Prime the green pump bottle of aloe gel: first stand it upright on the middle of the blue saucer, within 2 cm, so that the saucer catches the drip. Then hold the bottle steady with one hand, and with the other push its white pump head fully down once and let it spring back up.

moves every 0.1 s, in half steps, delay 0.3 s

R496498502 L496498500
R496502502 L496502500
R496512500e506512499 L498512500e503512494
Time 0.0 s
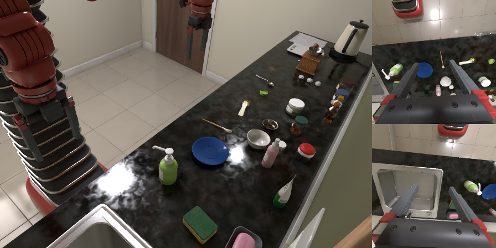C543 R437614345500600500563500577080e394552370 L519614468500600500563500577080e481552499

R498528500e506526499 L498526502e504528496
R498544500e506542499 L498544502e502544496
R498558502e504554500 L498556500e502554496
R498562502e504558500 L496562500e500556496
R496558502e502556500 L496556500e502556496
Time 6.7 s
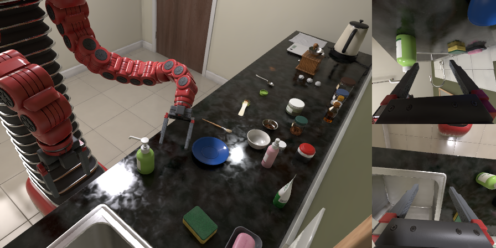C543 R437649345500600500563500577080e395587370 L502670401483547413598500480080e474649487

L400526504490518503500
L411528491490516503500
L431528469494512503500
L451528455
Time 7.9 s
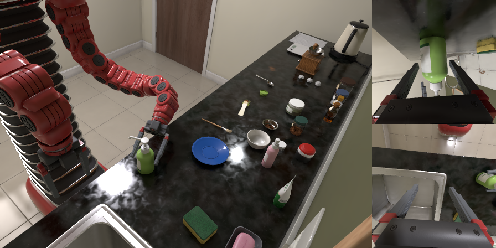C543 R437649345500600500563500577080e395587370 L477680392470540414594500467080e463664486

L498498500500500500460
L498498500500500500460
L500496502500500500460
L500496502500500500460
L500496502500500500490
R507498505498498496484 L498490502500500500490
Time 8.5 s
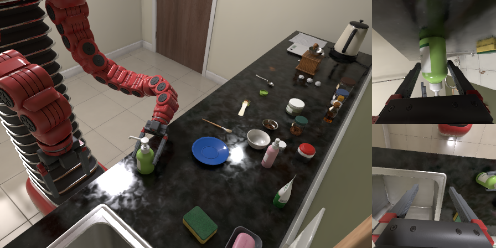C543 R437649345500600500563500577080e395587370 L477680392470541414594500467062e463664486

R525502514493496493500 L498480502500500500490
R549506525489492487470 L502464504500498500500
R576510535484490479500 L511450505500496500500
R595510547479486474482 L527444511498492500500
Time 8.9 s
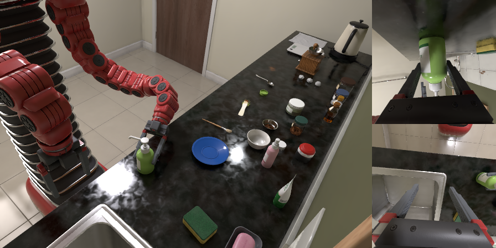C543 R437649345500600500563500577078e395587370 L477680392470541414594500467060e463664486

R608510552477484468500 L548448517498486500500
R606506554477484468482 L558460522498484500500
R587504548481486472500 L558474520500484500500
R572500541486488475500 L552486519500484500500
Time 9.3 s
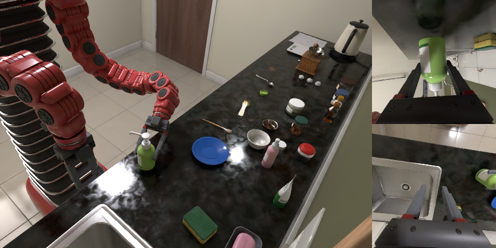C543 R448651350509599493559500581034e397591375 L479674393472541413595500469060e465661486

R564498536488488477484 L548492515500486500500
R564496540488488477500e549600568 L550494517500484498500
R571498545488488475500e563616590 L558494518500482498500
R575502551488488475500e567608606 L565496524500480500500
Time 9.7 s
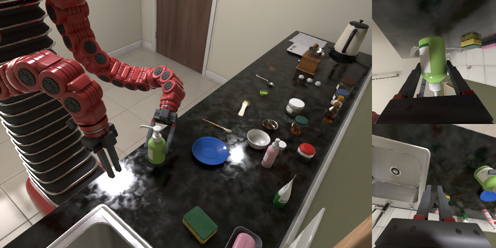C543 R464652358526595483552501585016e399596383 L488669396479541411597500478060e467657489

R582506560487486471500e561590607 L575498527500478500500
R589502572485482469500e553576607 L581498530500476500500
R594496579485480465500e549572610 L587498532500474500500
R597494585485478465500e547572606 L589496531500472500500
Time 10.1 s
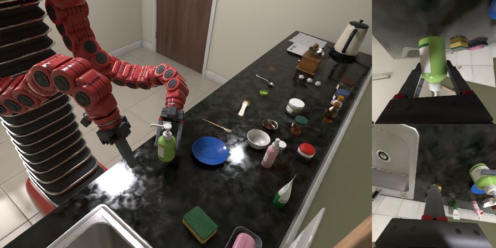C543 R476652365540589480545500589000e406611395 L498669399488541409599500487060e469656491

R595492589484478463500e542570596 L589496531500472500500
R594488593484476463500e528564584 L591496531500472498500
R588486598486476463500e521560572 L589496531500472498500
R584482602488476463500e514554563 L589496531500472498500
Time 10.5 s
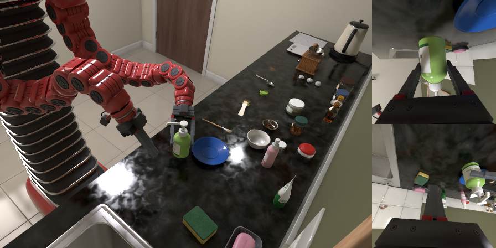C543 R489652376555581479536499593000e414622413 L510669403499541409600501499060e471654493

R581480607492474463500e507550552 L586500532502472500500
R575480609494474462500e501542546 L581506530502474500500e513480485
R566478604495474464500 L565512524502478500500e508484483
R556478595497476466500 L548520517500484498500e506492483
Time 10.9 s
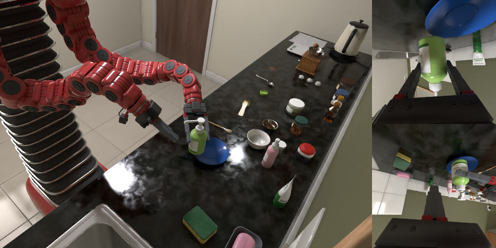C543 R507650393575565484521500598000e418632426 L527669409514540410599500516060e474652493

R542482580497480474500e502532520 L527524511500490498500e503502490
R530488559500486480500 L515524509
R517490534499492488500 L504516504
hold
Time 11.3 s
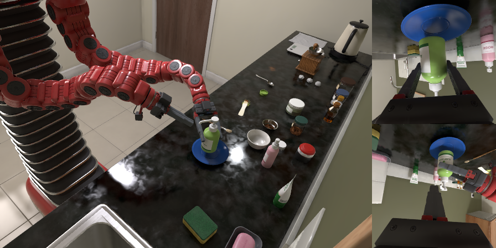C543 R519647410587549494507500600000e418637433 L540671413525541412596501528060e475649492

R498496504500498496500
R496496500
L496496500
hold
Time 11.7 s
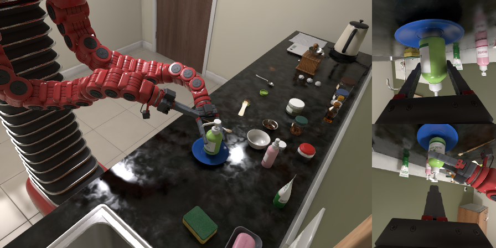C543 R523646418591541499501500600000e419640435 L542675414528540413595500530060e476650491

hold
hold
R494494499 L494494499
hold
R494494499
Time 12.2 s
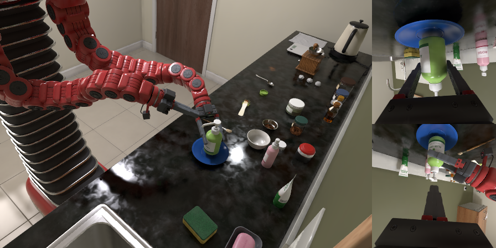C543 R523646418591540500500500600000e419641435 L542675414528540413595500530060e476650491

hold
R496496500
hold
hold
R514496501 L496502500500498500500
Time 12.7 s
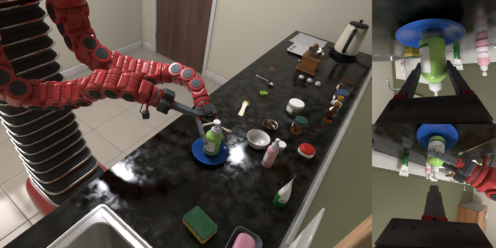C543 R523646418591540500500500600000e419641435 L542675414528540413595500530060e475651491

R532496501 L496510500
R556496499 L496514498
R570500499 L496512498
R574504499500498500500 L496508498
R568516497 L496506500
R546522498 L496504500
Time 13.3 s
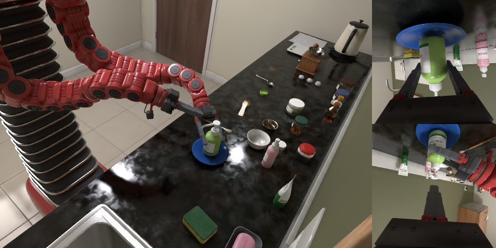C543 R528646418591541499501500600000e421639431 L542677414528541413595500531060e475652491

R524524496502500500500
R506516497
hold
hold
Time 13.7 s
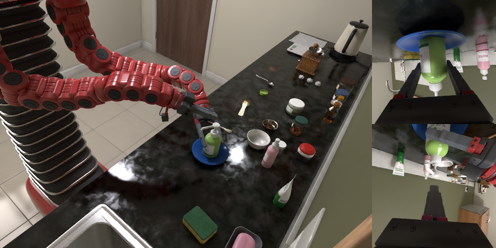C543 R540648418591541500500501600000e428631423 L542679414528541413595500531060e475653491

hold
hold
hold
hold
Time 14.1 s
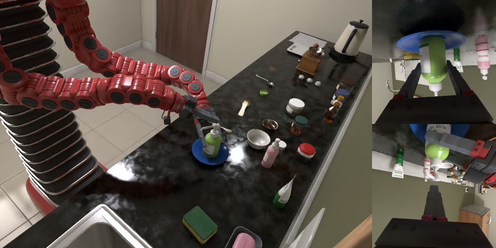C543 R541651418591541500500500600000e429631421 L541679414528540413595500531060e475653491

R498498502
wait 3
R496502502
R496508502
R498516502
R498518500
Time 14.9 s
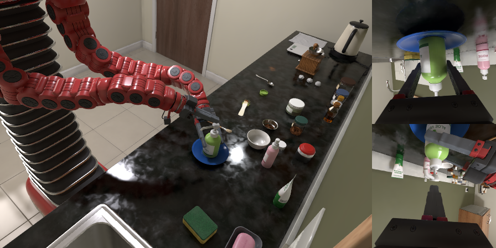C543 R541651418591541500500500600000e429631422 L541679414528540413595500531060e475653491

R498518500
R496516500
R496518500
R496520500
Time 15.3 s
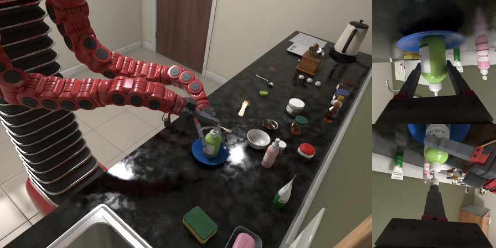C543 R541654418591541500500500600000e429632422 L541679414528540413595500531060e475653491

R496524500
R496528500
R496530500
R496530500
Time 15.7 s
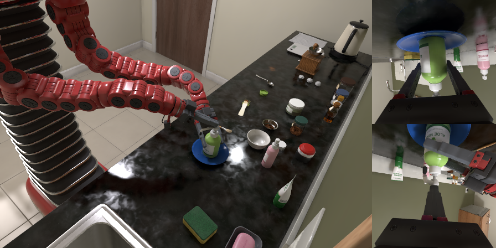C543 R541656418592540500500500600000e429633422 L541679414528540413595500531060e475653491

R496528500
hold
hold
hold
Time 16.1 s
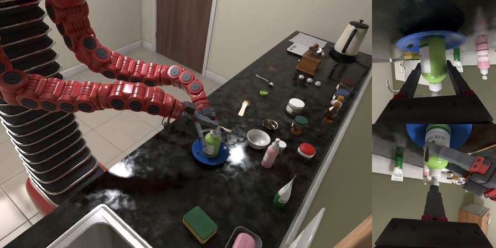C543 R541657418592539500500500600000e428635422 L541679414529540413595500531060e475653491

R498528502
hold
R498524502
R498512502
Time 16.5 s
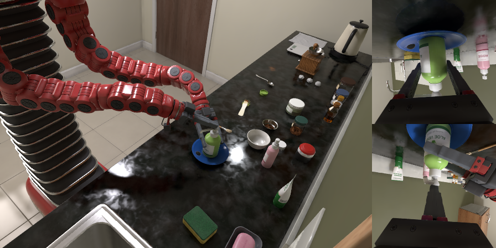C543 R541657418593538500500500600000e428636422 L541679414529540413595500531060e475653491

R498496502
R498478502
R496462502
R490456503
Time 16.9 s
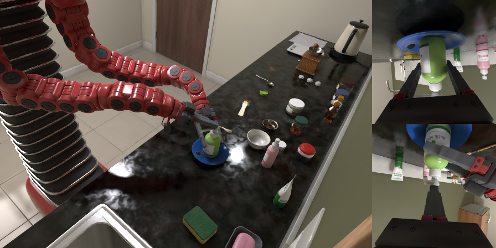C543 R541657418592538500500500600000e428636422 L541679414529540413595500531060e475653491

R484452502
R466454501
R444468501 L498498500502500500520
R422478502
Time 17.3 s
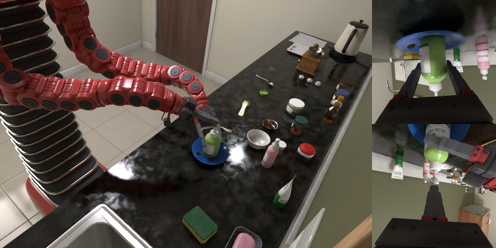C543 R541652418591541500500500600000e429632422 L541679414528541413595500531060e475653491

R410486501 L496496502
R415492498 L492488517
R431496497500502500500 L486478538
R458498498 L478468560
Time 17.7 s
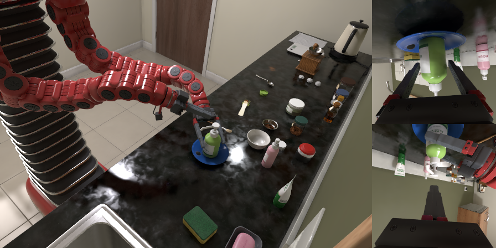C543 R534647419591541500500500600000e424635426 L542679414528541413595500531074e475653491

R480500502500502500527 L474462579498500500500
L471458589
R498498500498500500540 L469454593
R496496500500500500540 L469454593
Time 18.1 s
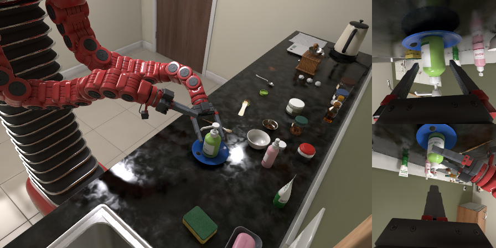C543 R521646418591541500500500600000e418641435 L539676421529542414595500532080e474653496

R496496498500500500540 L468456587
R496496500500500500540 L475464573
R496498500500500500536 L479472554
L487484531
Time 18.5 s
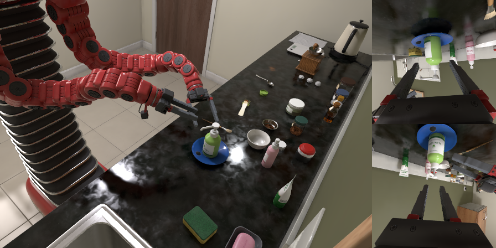C543 R521646418591541500500500600037e418641436 L535669436530541414595499532080e470653512

hold
hold
hold
hold
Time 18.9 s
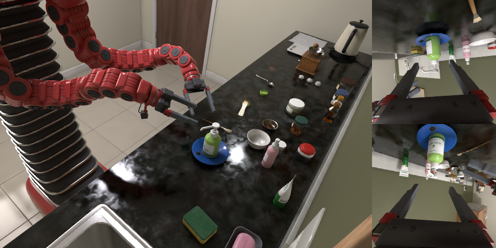C543 R521646419591541500500500600080e418641436 L532665444529541413595500532080e468652522

hold
hold
hold
hold
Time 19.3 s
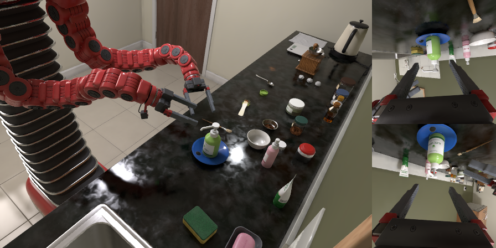C543 R521646419591541500500500600080e418641436 L532665444528541413595500531080e468652522

hold
hold
hold
L498496500
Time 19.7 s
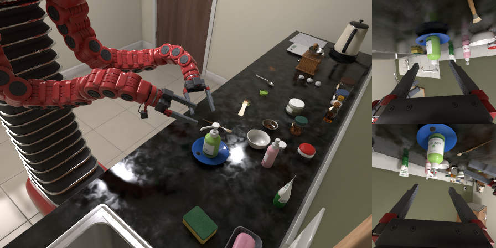C543 R521646419591541500500500600080e418641436 L532665444528541413595500531080e468652522

hold
hold
hold
hold
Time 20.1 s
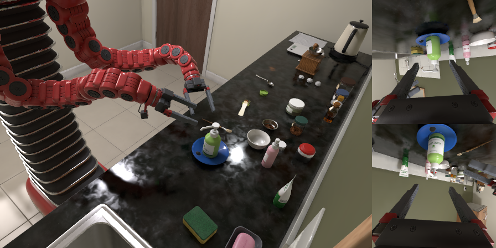C543 R521646419591541500500500600080e418641436 L532665444528541413595500531080e468652522

hold
hold
hold
hold
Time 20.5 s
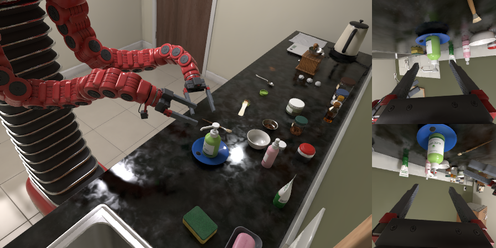C543 R521646419591541500500500600080e418641436 L532665444528541413595500531080e468652522

done
